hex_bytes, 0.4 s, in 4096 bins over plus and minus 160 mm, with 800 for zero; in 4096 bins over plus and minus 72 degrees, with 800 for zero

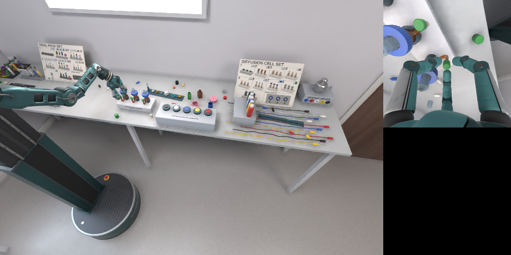R -536 864 979, 0 100 0, -94 0 -34, 26, tips 0 -21 152, 18 11 152, -18 10 153. Base. Camera 986, -3 79 62, 100 3 0

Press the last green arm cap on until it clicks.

806801753800800800D32800800800800800800800800800800800800
